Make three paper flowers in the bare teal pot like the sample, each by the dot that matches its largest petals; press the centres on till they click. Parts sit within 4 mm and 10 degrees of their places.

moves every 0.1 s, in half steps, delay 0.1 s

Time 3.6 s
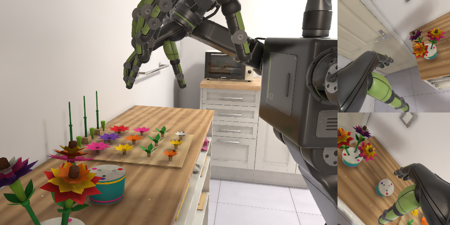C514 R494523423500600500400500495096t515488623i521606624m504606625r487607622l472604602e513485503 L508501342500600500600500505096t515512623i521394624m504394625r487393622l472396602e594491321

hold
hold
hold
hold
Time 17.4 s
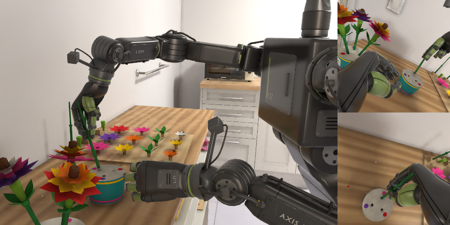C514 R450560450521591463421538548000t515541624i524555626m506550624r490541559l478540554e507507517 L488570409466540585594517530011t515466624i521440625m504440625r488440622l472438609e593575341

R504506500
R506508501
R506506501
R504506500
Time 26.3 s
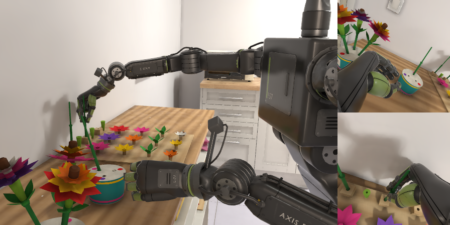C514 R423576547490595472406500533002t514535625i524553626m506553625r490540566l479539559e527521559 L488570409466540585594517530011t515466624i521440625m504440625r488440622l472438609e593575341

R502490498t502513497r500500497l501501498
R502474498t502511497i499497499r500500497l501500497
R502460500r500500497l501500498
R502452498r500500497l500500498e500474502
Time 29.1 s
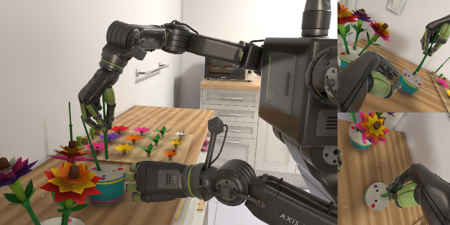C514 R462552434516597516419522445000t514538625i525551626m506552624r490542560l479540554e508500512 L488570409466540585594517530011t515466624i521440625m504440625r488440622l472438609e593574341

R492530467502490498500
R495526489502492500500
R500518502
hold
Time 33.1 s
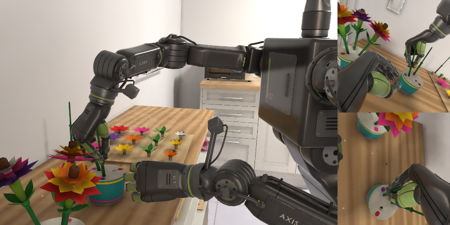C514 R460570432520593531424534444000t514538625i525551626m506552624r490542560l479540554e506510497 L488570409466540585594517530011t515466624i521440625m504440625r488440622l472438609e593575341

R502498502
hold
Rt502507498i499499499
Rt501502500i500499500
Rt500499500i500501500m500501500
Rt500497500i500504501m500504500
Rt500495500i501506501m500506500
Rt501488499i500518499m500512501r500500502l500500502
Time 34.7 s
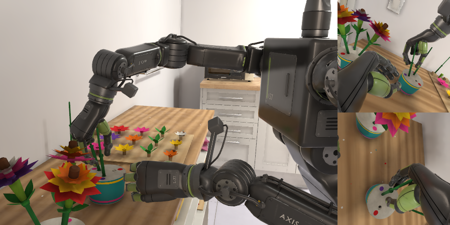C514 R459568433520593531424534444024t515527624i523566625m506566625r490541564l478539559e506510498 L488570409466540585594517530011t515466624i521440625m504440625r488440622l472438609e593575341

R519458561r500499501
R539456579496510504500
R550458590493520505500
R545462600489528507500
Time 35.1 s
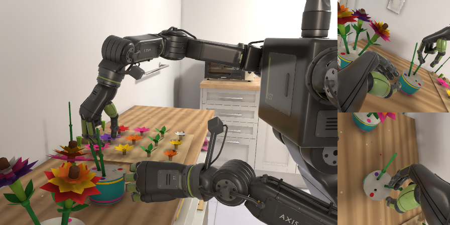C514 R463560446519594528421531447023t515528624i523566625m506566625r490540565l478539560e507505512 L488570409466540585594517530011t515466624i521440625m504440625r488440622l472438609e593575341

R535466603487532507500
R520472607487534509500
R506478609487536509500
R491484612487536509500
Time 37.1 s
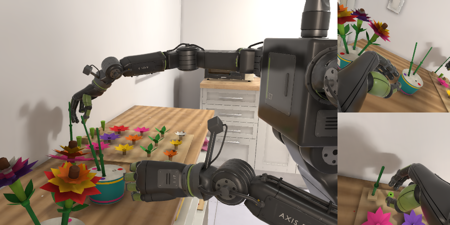C514 R423572527486596475414501551023t515528624i523566625m506566625r490540566l478539560e523518554 L488570409466540585594517530011t515466624i521440625m504440625r488440622l472438609e593575341

R498502496
R502498498500500500500
hold
R502498498t500498500i500502500m500502500
R497502490498500502500
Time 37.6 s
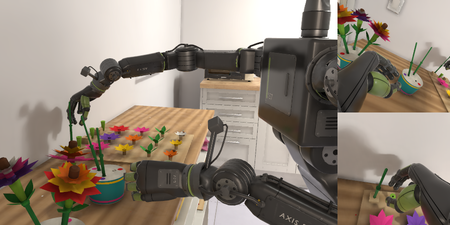C514 R422572526485596475415500552023t515528624i523566625m506566625r490540566l478539560e522518553 L488570409466540585594517530011t515466624i521440625m504440625r488440622l472438609e593575341

R490508481
R487512474
R487512472
R490510479
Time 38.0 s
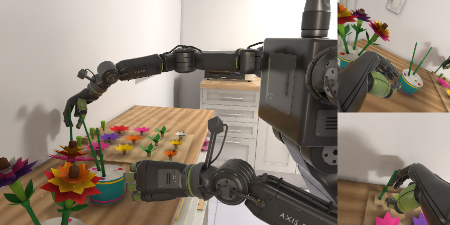C514 R419575522484595474415500552027t515526624i523568625m506568625r490540566l478539560e520519550 L488570409466541585594517530011t515466624i521440625m504440625r488440622l472438609e593575341

R494506485
hold
R500498498
hold
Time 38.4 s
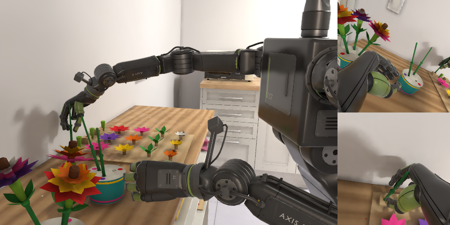C514 R417576519484595475415500552027t515526624i523568625m506568625r490540566l478539560e518520547 L488570409466540585594517530011t515466624i521440625m504440625r488440622l472438609e593575341

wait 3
R504496498
hold
R502496498
hold
hold
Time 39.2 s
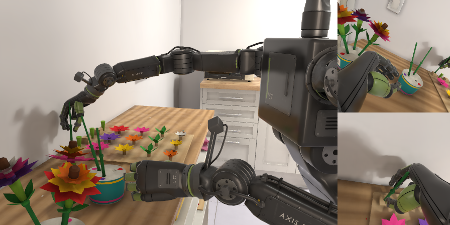C514 R417576519484595475415500552027t515526624i523568625m506568625r490540566l478539560e518520547 L488570409466540585594517530011t515466624i521440625m504440625r488440622l472438609e593575341

R502498500
Rt500505500i500496500m500495500
hold
Rt500505500i500496500m500495500
Rt500504500i500496500m500495500
Rt500504500i500496500m500495500
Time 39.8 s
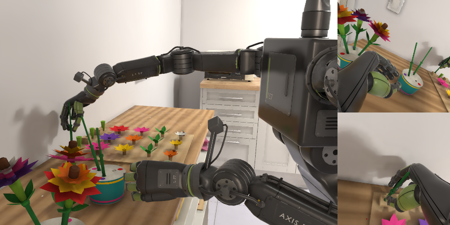C514 R417576519484595475415500552018t515531624i523564625m506563625r490540566l478539560e518520546 L488570409466540585594517530011t515466624i521440625m504440625r488440622l472438609e593575341

Rt500504500i500495500m500495500
Rt500504500i500495500m500495500
Rt500504500i500495500m500495500
Rt500504500i500495500m500495500
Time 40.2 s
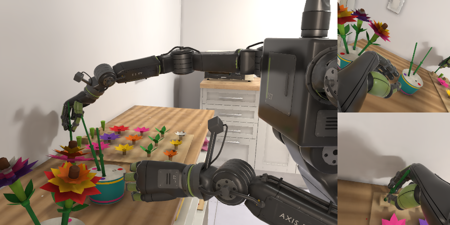C514 R417576519484595475415500552007t515535624i523559625m506557626r490540566l478539560e518520546 L488570409466540585594517530011t515466624i521440625m504440625r488440622l472438609e593575341

Rt500504500i500495500m500496500
Rt500499500i500495500
Rt500504498i500499499m500498498
Rt501507498i499499499m500497498r500500497l501500497
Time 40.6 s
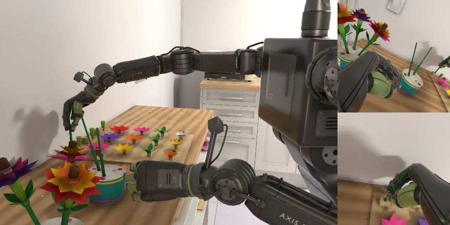C514 R417576519484595475415500552001t515537625i524554626m506553626r490540566l478539560e518520546 L488570409466540585594517530011t515466624i521440625m504440625r488440622l472438609e593575341

Ri499501499m500498499
R502488500i500498500m500496499r500500497
R504472500t500506498i500497499r500501497l500501498
R504456498
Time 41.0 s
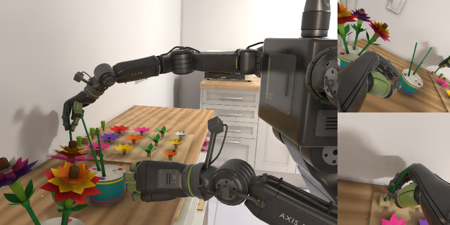C514 R417576519484595475415500552001t516538625i524555626m507553626r490540563l479539557e518520546 L488570409466540585594517530011t515466624i521440625m504440625r488440622l472438609e593575341

R506450497
R521446478498502502500l500500499
R546448451496506504500t500505499r500500499
R566454431495508506500
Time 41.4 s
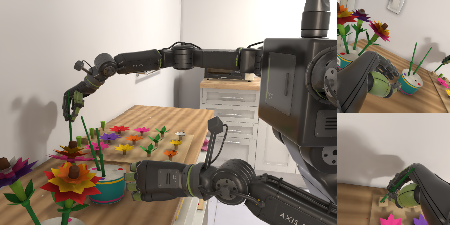C514 R419566517484595474415500553000t515538624i524554625m507552626r490541560l478540555e519516548 L488570409466540585594517530011t515466624i521440625m504440625r488440622l472438609e593575341

R575464424495508506500t500506498m499497498
R575472420495506506500l501501499
R576476418495506506500r500501499
R576480418496506504500
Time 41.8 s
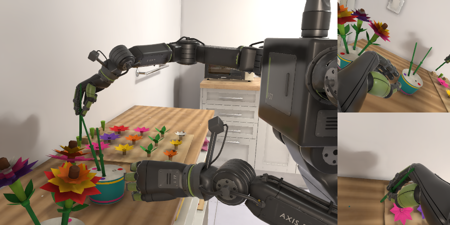C514 R433558501478593472418497557000t515539624i524554625m506551625r490541560l478540554e522512552 L488570409466540585594517530011t515466624i521440625m504440625r488440622l472438609e593575340

R576482416496506504500
R576486416495508506500
R576488414495508506500
R576492414496506504500e471490452
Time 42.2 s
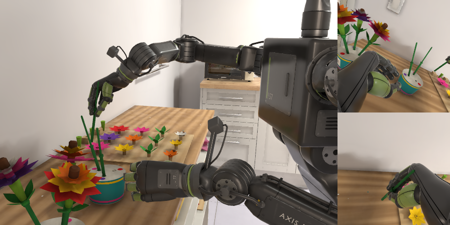C514 R449554483472591470421496562000t515540624i524554625m506550624r490542559l479541554e520510549 L488570409466540585594517530011t515466624i521440625m504440625r488440622l472438609e593575341

R574494414496506504500e468486442
R572500414495506506500e467492436
R570506415495506506500e466502426
R561512424496506504500t500504499e470510428
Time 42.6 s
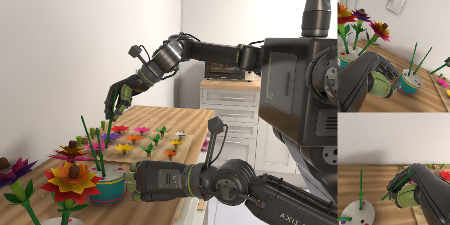C514 R464553464467589468425495566000t515540624i524554625m506550624r490542559l479541554e513508538 L488570409466540585594517530011t515466624i521440625m504440625r488440622l472438609e593574341

R545518439498504504500t500503499e475518433
R527522459498504502500r500500501l500499501e484514450
R513522477498502502500e492506467
R505516493e498498486
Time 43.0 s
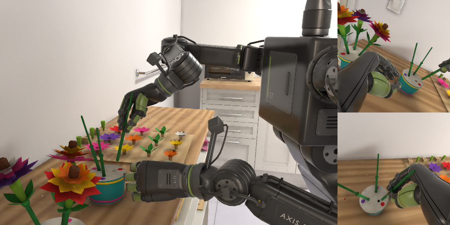C514 R474557450463587468427495569000t515540624i524554625m506550624r490542559l479541554e508510524 L488570409466540585594517530011t515466624i521440625m504440625r488440622l472438609e593574341

R502506500
hold
hold
hold
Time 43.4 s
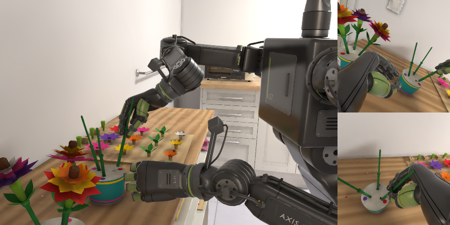C514 R474559449462587468428494569000t515540624i524554625m506550624r490542560l479540555e508510522 L488570409466540585594517530011t515466624i521440625m504440625r488440622l472438609e593575341

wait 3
R502500504
hold
R502498502
hold
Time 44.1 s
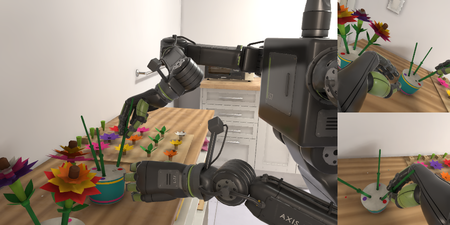C514 R474559449463587468428495569000t515540624i524554625m506550624r490542560l479540555e508510522 L488570409466540585594517530011t515466624i521440625m504440625r488440622l472438609e593575341

R502498502500502502500
R502502502499502508500
R502506502501502512500e499490492
R502506502 Le496494496
R502502502500500504500e500484496
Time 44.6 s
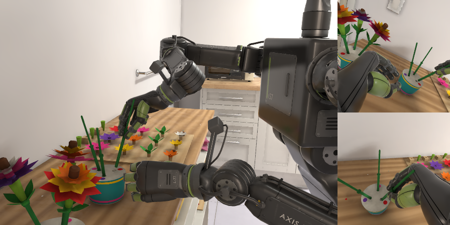C514 R474560449458585468429491569000t515540624i524554625m506550624r490542560l479540555e508510521 L488570409466540585594517530011t515466624i521440625m504440625r488440622l472438609e593575341

R500500502
R500502502
R500502502
R500504500
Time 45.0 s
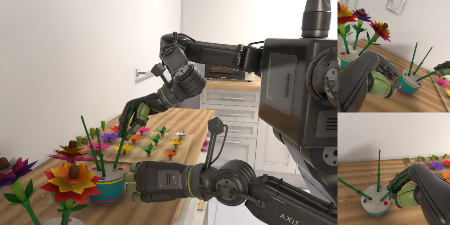C514 R473561449457584468429490570000t515540624i524554625m506550624r490542560l479540555e508508520 L488570409466540585594517530011t515466624i521440625m504440625r488440622l472438609e593574340

R500506500
R500506500
R500506502
R500506502
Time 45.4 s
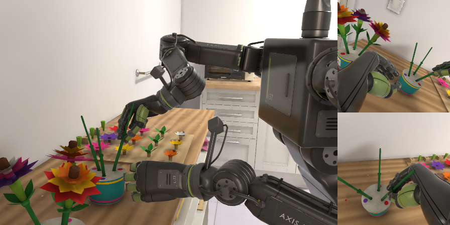C514 R473563449457584468429490569000t515540624i524554625m506550624r490542560l479540555e508509520 L488570409466540585594517530011t515466624i521440625m504440625r488440622l472438609e593574340

R500504502
hold
hold
hold
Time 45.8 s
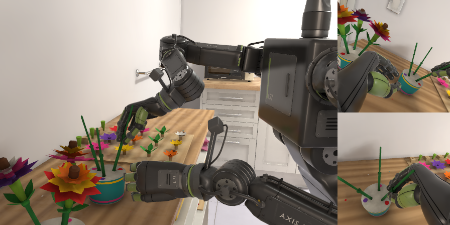C514 R473564449457584468429490570000t515540624i524554625m506550624r490542560l479540555e507509520 L488570409466540585594517530011t515466624i521440625m504440625r488440622l472438609e593574340

R502506496502502502500
R501516494504502504500
R497522494
R494524495
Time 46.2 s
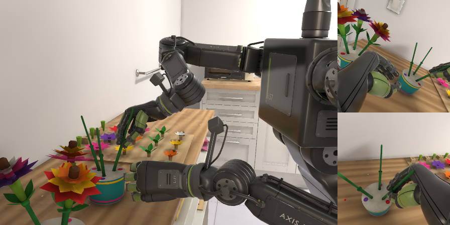C514 R472566448455584470430488570000t515540624i524554625m506550624r490542560l479540555e507511517 L488570409466540585594517530011t515466624i521440625m504440625r488440622l472438609e593574340

R494522499
R496514500
hold
hold
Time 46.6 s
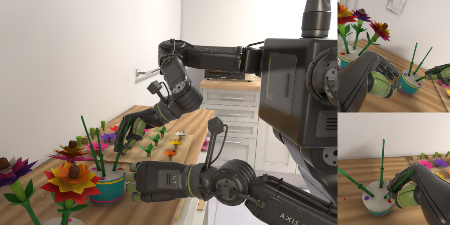C514 R471570447455584470430487570000t515540624i524554625m506550624r490542560l479540555e507513516 L488570409466540585594517530011t515466624i521440625m504440625r488440622l472438609e593574340

R502500502
hold
Ri499498499
Rt500499500i499501500m501504501r500499501l500500501
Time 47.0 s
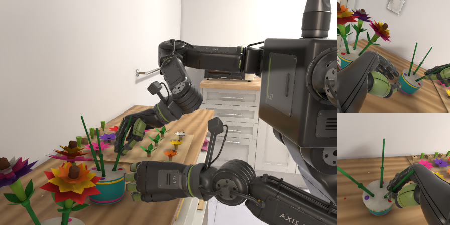C514 R471571447455584470430488570000t515540624i524554625m506550624r490542560l479540555e507513516 L488570409466540585594517530011t515466624i521440625m504440625r488440622l472438609e593574340

Rt500493500i500507500m501511501r500500502l501499502
Rt500489501i500510500m501515501r499501504l501498503
Rt500490501i500509500m500515501r499501503l501499503
Rm500507500r500500502l500500502
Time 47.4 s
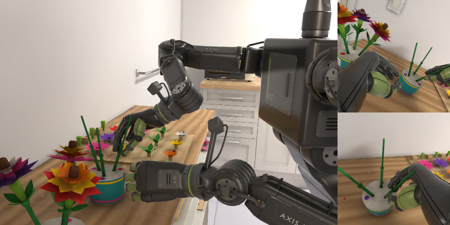C514 R471571447455584470430488570015t515532624i524562625m507562625r490542563l479539557e507513516 L488570409466540585594517530011t515466624i521440625m504440625r488440622l472438609e593574340

Rr500499501
Rr500499501l500500501
R504498502r500499501
R511496511
R520494520r500499501e503482510
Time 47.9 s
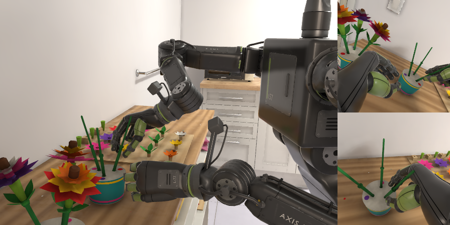C514 R471571447455584470430488570023t515528625i524566626m507566625r490541565l479539559e507513516 L488570409466540585594517530011t515466624i521440625m504440625r488440622l472438609e593574340

R525494527e505468513
R525494527e505474513
R518496518
hold
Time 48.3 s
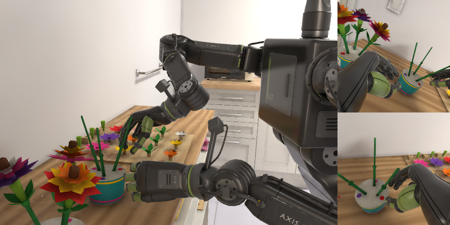C514 R476570452455584470430487570023t515528625i524566626m507566625r490540566l479539559e507509519 L488570409466540585594517530011t515466624i521440625m504440625r488440622l472438609e593574340

hold
hold
hold
Rt500496501i500506502m499496498
Rt500484502i498519503m499484486
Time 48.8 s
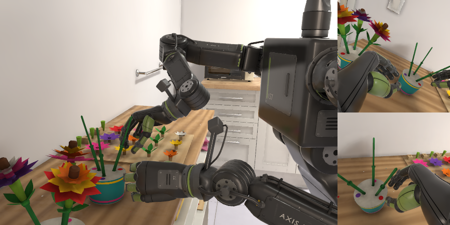C514 R476570452455584470430487570023t515528625i524566626m507566625r490540566l479539559e507509519 L488570409466540585594517530011t515466624i521440625m504440625r488440622l472438609e593574340

Rt500470500i496530500m499480470
Rt500466497i492531496m500482461
Rt500475496i494521495m501494467
Ri496510497
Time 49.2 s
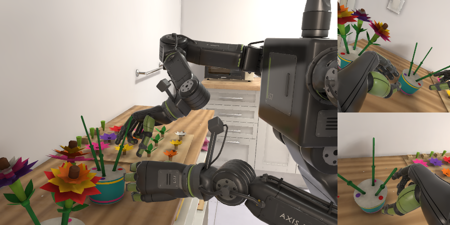C514 R476570452455584470430488570054t515501626i520596627m505544594r490540566l479539559e507509519 L488570409466540585594517530011t515466624i521440625m504440625r488440622l472438609e593574340

Rm500500493
Rm500500497
hold
hold
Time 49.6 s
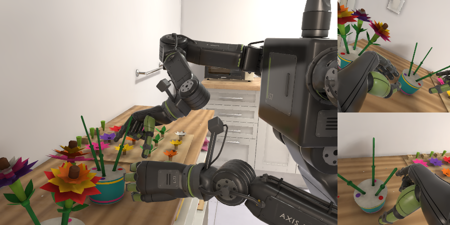C514 R476570452455584470430488570072t515488623i516606624m506544574r490540566l479539559e507509519 L488570409466540585594517530011t515466624i521440625m504440625r488440622l472438609e593574340

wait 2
R505486513502502496500t500513502i499493502
R505474527505504491500t500518502i499488502
R508474551510508485500t500516501i500488501
R512484574512510479500t500512500i500488500
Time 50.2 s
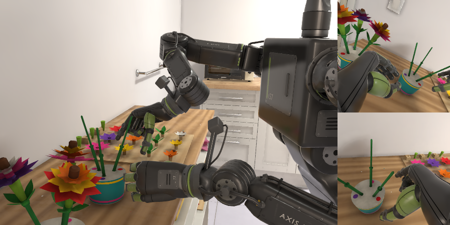C514 R477567455457586472430489571058t515498624i515599626m506544574r490540566l479539559e508507521 L488570409466540585594517530011t515466624i521440625m504440625r488440622l472438609e593574340

R516492592513510473500t500513500i500490500
R515500600515510472500t500509500i500488500
R515508602517510472500t500506500i500490500
R515516600517512472500t500503500i500498500m500500499
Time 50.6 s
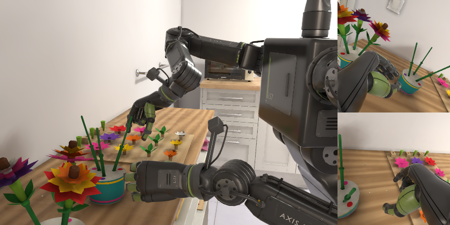C514 R480566473472595483434494575034t515514624i515584626m506544574r490540566l479539559e513503535 L488570409466540585594517530011t515466624i521440625m504440625r488440622l472438609e593574340

R515520598515512474500t500507500i500497500m500500497r500500497l500501498
R515526596515512474500t500499500m500499500r501500500l500501500
R516532590515510474500t500503499i500492499m500500499r500500499l500501499
R515538582515510474500t500497500i500499500m500500502r500500502l500500501
